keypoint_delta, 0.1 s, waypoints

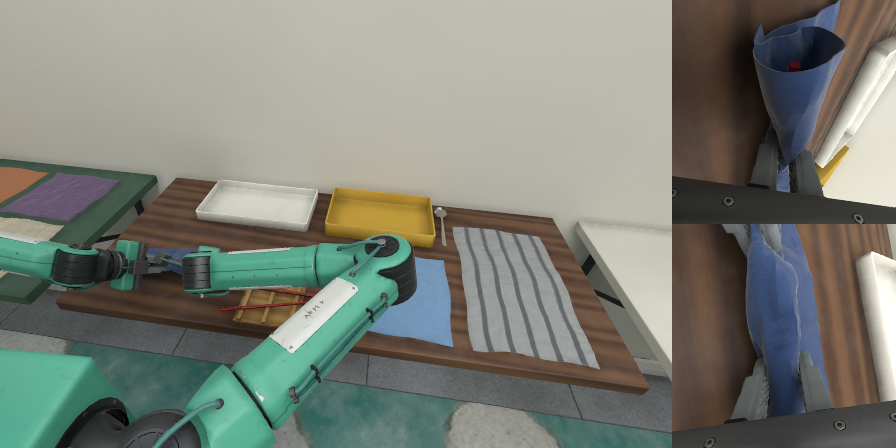R -305 664 633, -26 68 68, 11 -68 72, 26. L -421 661 646, 47 61 64, 10 -76 64, 10. Base. Camera 698, 2 62 78, 100 -4 0

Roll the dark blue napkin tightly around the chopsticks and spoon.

R500498501501500500499507494 L499500501500504496502497501 B500501500
